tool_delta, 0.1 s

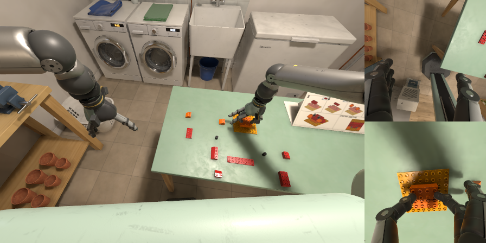R 357 658 446, 1 100 0, -99 1 14, 36, tips 0 -28 145, 23 84 142, 0 26 146, -23 92 138. L -258 468 284, 0 100 0, 100 0 4, 126, tips 0 76 145, 23 -74 147, 0 -74 147, -23 -74 147. Base. Camera 1528, 0 83 56, 100 0 0

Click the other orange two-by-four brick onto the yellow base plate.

R500500505500500500485t500504499i500500500m500494498r500500500 L500500500 B500500500
